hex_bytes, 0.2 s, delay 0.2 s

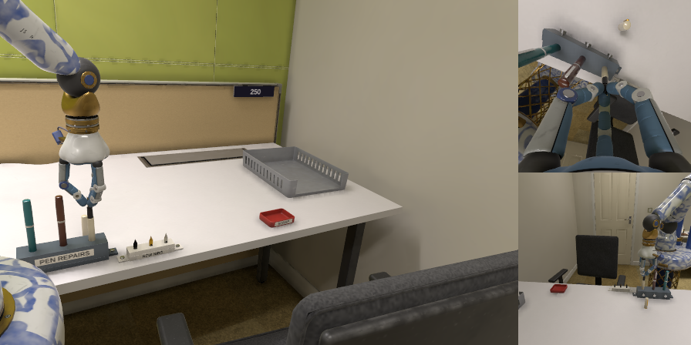R -328 353 734, 0 100 2, 89 -1 45, 3, tips 0 -10 146, 10 6 146, -7 4 146. Base. Camera 495, 3 34 94, 100 -9 0

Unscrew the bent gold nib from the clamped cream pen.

8058037F58048142A9FFF800800800800800800800800800800800800
